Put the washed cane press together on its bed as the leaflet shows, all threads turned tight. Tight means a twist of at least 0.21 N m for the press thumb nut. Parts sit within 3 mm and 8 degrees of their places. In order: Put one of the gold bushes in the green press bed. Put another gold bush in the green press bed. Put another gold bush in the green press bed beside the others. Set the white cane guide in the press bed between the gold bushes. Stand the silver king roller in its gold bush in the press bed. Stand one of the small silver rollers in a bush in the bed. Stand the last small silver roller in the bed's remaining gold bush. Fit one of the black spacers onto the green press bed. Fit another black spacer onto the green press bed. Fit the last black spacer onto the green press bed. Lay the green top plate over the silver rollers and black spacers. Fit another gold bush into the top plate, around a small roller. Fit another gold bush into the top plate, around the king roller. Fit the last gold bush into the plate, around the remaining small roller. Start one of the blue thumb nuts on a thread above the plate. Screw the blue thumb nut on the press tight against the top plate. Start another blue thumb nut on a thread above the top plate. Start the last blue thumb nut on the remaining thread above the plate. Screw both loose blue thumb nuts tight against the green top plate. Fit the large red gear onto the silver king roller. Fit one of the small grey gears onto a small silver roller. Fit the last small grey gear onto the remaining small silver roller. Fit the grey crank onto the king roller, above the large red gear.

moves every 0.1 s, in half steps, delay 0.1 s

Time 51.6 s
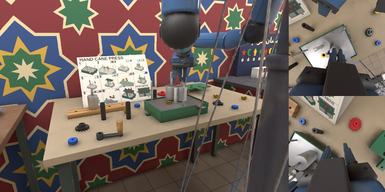C517 R539556503468594512535500594042e612493438 L548547464508594534597500477008e525494367

hold
hold
hold
hold
hold
hold
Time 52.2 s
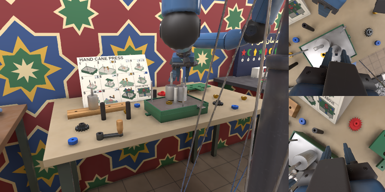C517 R540556503468594512535500594042e612493438 L548547464508594534597500477030e525494366

L500482500
L498464500
L494452499500498500500
L486448499500494500500
L464454501500492500500
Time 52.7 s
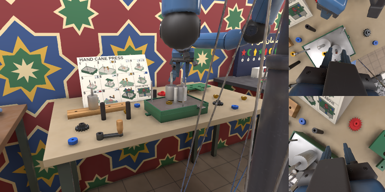C517 R540556503468594512535500594042e612493438 L547540464508594534597500478030e525494367

L438468501500488500500
L416480499500486500500
L402488497500484502500
L396494497500482502500
L394500497500482502500
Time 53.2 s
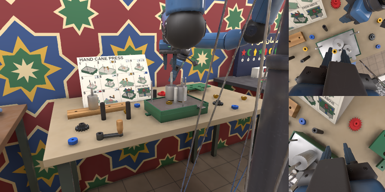C517 R540556503468594512535500594042e612493438 L529532464504594534599500489030e528494366

L394504497500484500500
L394508497500484500500
L394508499500482502500
L394508499500482502500
L394508497500482502500
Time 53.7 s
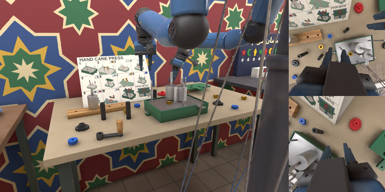C517 R540556503468594512535500594042e612493438 L500533463499594535600499505030e531495371

L394510497498482502500
L394510499498482502500
L394510499500482502500
L396510497500484502500
L396512497500484502500
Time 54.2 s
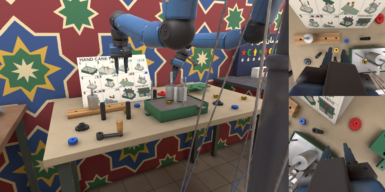C517 R540556503468594512535500594042e612493438 L471535462493594534598500521030e525495382

L396514497500482500500
L398516497500482500500
L408520498500484502500
L424524497500486502500
L448524497498490502500
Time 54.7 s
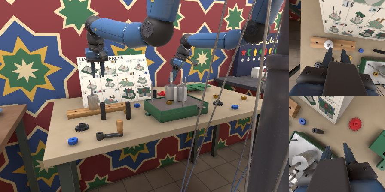C517 R540556503468594512535500594042e612493438 L443540461488594532593500536030e511493392

L470522499498494502500
L490512501
L498504500
hold
hold
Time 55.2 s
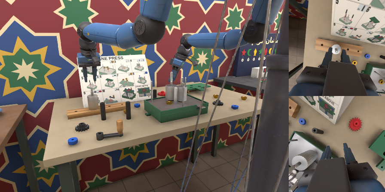C517 R540556503468594512535500594042e612493438 L435545461486594531591501541030e507491394

L502512500
L502526502502498500500
L502538502
L502542500
L502538500
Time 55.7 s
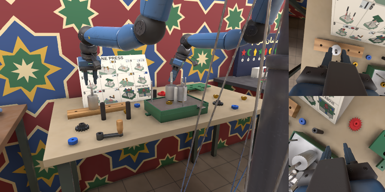C517 R540556503468594512535500594042e612493438 L435550462485594531591500542030e507491394

L500526500
L500514500500500498500
hold
hold
L500498498500500502470
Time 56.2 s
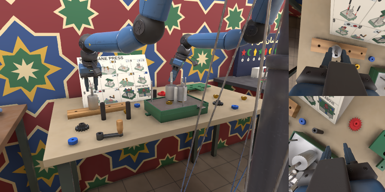C517 R540556503468594512535500594042e612493438 L435556462486594531591499542030e506491395

hold
hold
hold
hold
hold
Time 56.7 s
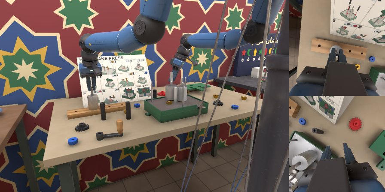C517 R540556503468594512535500594042e612493438 L435556461485594531591500542008e507491394

L500498500
L500486500
L502472500
L504452500500502500500
L510442499502504500500
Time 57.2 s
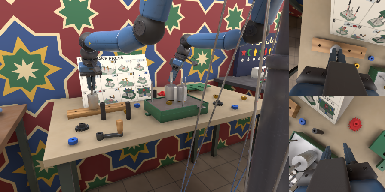C517 R539556504468594512535500594042e612493438 L436554461486594531591500542008e507491394

L527442492502506500500
L543442486502508502500
L562450481502510502500
L578462479502512500500
L591474474500514500500
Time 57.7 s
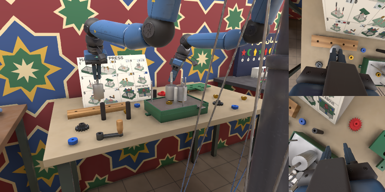C517 R539556503468594512535500594042e612493438 L447541458488594532594500535008e514493390

L597478472502514500500
L603480473502514500500
L602482477500514500500
L604484483500514500500
L605484489502514500500
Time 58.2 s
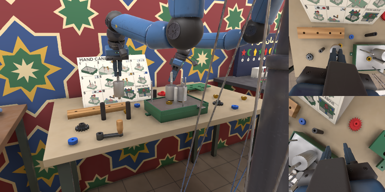C517 R539556503468594512535500594042e612493438 L473537452493594533597500522008e530495376

L605484495502514500500
L604484499500514500500
L604484505500514500500
L603484511502514500500
L603486515502514498500
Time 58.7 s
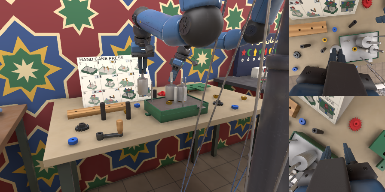C517 R539556503468594512535500594042e612493438 L502534452497594534600500510008e536493361

L599490517500514498500
L589496514500512500500
L577504513502510500500
L561516509502508500500
L543524508500508500500
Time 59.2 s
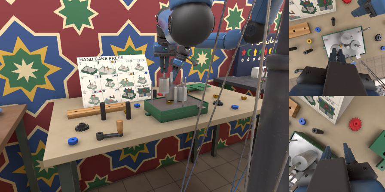C517 R539556504468594512535500594042e612493438 L526535456501594534600500499008e529493356

L526524502500506500500
L512518501
L504508498500502500500
hold
hold
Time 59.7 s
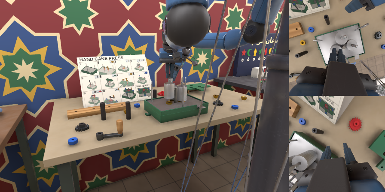C517 R539556503468594512535500594042e612493438 L531541457502594534600500495008e527493357

hold
L500494500
L502498500
L502500500
L502502498
L500502498
L500502498
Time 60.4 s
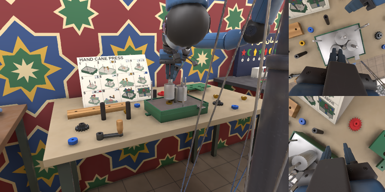C517 R539556503468594512535500594042e612493438 L531542457502594534600500495008e527493357

L500502498
L502502498
L500502498
L500502498
L500500498
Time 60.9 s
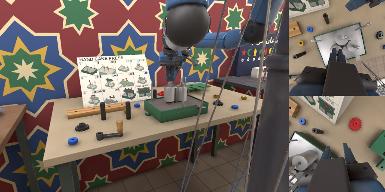C517 R539556503468594512535500594042e612493438 L531545457502594534600500495008e527493357

L500498498
L502498498
L502502500500500500522
hold
hold
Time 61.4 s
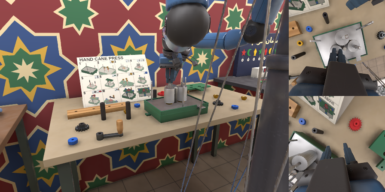C517 R539556503468594512535500594042e612493438 L531547457502594534600500495008e527493357

hold
hold
hold
hold
hold
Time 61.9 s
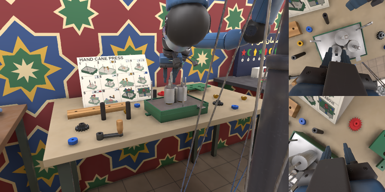C517 R540556503468594512535500594042e612493438 L531547457502594534600500495030e527493357

hold
L500482498
L498464498
L492458497500498500500
L482462496500496500503
L459474490498492500500
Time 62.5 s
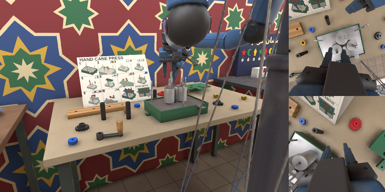C517 R540556503468594512535500594042e612493438 L530539457502594534600500496030e527493357

L435490484496488502507
L413504480494486501500
L400514477492484499503
L396520477492482499500
L396522477494482501500
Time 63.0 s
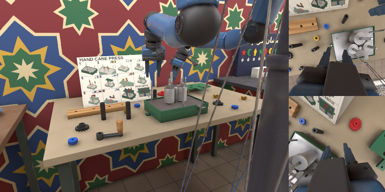C517 R540556503468594512535500594042e612493438 L508539452498596529600499508040e533493358

L394524477494482501500
L394526477494482499500
L396528477494482499500
L396530477492482501500
L396532477492484501500
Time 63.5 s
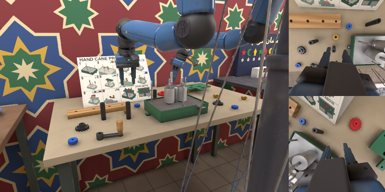C517 R540556503468594512535500594042e612493438 L480546445495597524597499524040e535495369

L398532477492484499500
L407534480494484499500
L423536483494484499500
L449534487496488500500
L470528493498492502500
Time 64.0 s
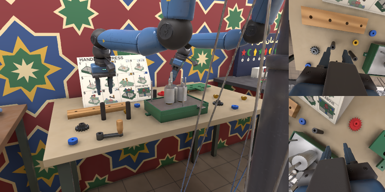C517 R539556503468594512535500594042e612493438 L455556440494598517592499538040e524495381

L488516497
hold
hold
L500512500
L500526500498500500500
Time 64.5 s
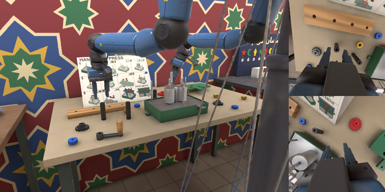C517 R540556503468594512535500594042e612493438 L453559439493598516591500541040e522495383

L500538502
L500544502
L502544500
L502542500
L502536500
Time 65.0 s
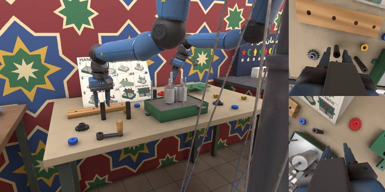C517 R539556503468594512535500594042e612493438 L453570439493599515591500541040e520495384

L500526498
L500514498
hold
hold
L500498500500500498460
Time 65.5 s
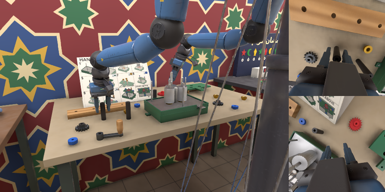C517 R540556503468594512535500594042e612493438 L453576439493599515591500541040e519495385

hold
L500500500500500500500
L500500500
hold
hold
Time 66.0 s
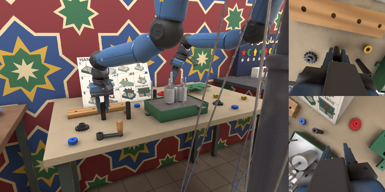C517 R540556503468594512535500594042e612493438 L453576439493599515591500541021e519495385

hold
hold
L502496500
L504484502
L512468505
L529454513
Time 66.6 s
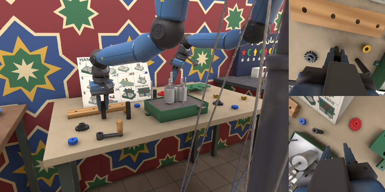C517 R539556503468594512535500594042e612493438 L453573440493599515591500541021e519495384

L546444520
L560438525
L570436530
L575438533
L577440535
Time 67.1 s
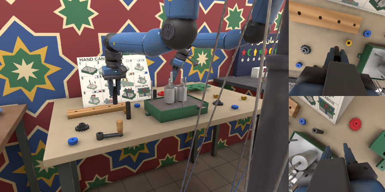C517 R540556503468594512535500594042e612493438 L469557446493599515591501541021e527495379

L579442535
L579442535
L579444535
L579446537
L581448537
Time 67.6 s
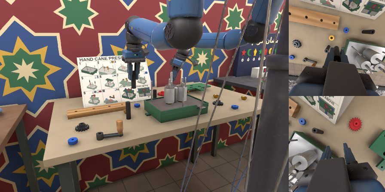C517 R540556503468594512535500594042e612493438 L490541455493599515591501541021e529495375

L577454535
L568466530
L554480525
L535500517
L517514510
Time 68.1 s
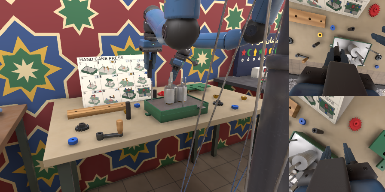C517 R540556503468594512535500594042e612493438 L508532464493599515591500541021e528495379

L508512503
hold
hold
hold
L498500500
L498504500
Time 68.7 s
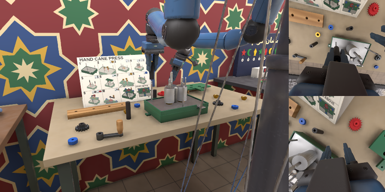C517 R540556503468594512535500594042e612493438 L510534464493599515591500541021e528495379

L500508500
L500508500
L500508500
L500508498
L500508498
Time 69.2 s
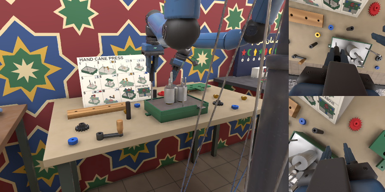C517 R540556503468594512535500594042e612493438 L509536464493599515591500541021e528495378

L500508500
hold
L500502500
L500500500
hold
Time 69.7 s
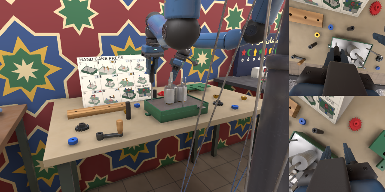C517 R540556503468594512535500594042e612493438 L509538464493599515591500541021e528495378

hold
L500514500
L500534500
L500552500
L500564500
L500568500
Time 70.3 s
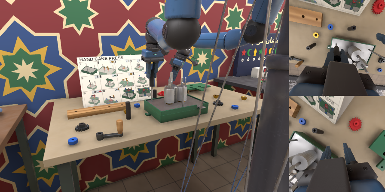C517 R540556503468594512535500594042e612493438 L509545464493599515591500541021e528495377

L500566500
L500552500
L500538500
L500524500
L500516500500500500511
